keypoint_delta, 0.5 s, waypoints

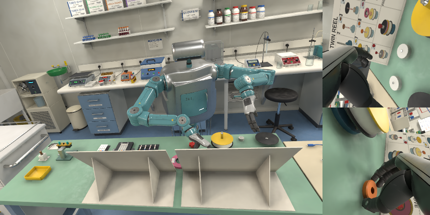R 114 699 754, -14 90 -40, 88 -7 -46, 38, tips 15 18 124, 21 73 126, 4 69 125. L 408 563 825, 43 88 -20, 42 0 91, 96, tips 15 27 115, 21 -120 115, 4 -120 117. Base. Camera 715, -6 44 90, 99 14 0

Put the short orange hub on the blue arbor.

R500494500515499492485501508t500505499i500496499m500498500 L501500499497500501497500501t499499500i500500500m500500500 B500500500
